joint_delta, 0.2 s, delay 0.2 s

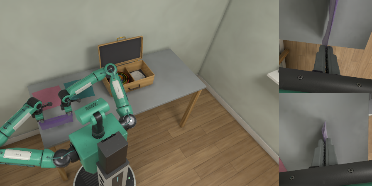R joints 123 12 -101 109 -60 77 13, 419 54 927, 0 0 -100, -98 20 0, 3. L joints 111 56 -92 122 108 -97 -35, 460 243 929, 0 -1 -100, -98 20 0, 3. Torso joints 440. Base. Camera -577 311 2293, 48 -46 -75, -60 -79 11

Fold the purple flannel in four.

R494503495491494502489501 L492492497488491504494502 B500500500
